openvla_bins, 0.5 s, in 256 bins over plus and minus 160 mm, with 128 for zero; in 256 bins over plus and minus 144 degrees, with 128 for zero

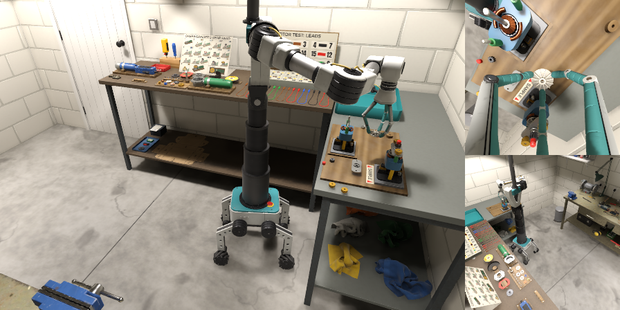R 638 -101 1355, 3 84 55, 97 10 -21, 45, tips 0 -29 199, 25 14 199, -25 14 199. Base. Camera 1658, -2 -84 -54

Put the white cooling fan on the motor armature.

65 67 155 128 132 131 44 128 128 128 128 128 128 128 128 128 128 128 128
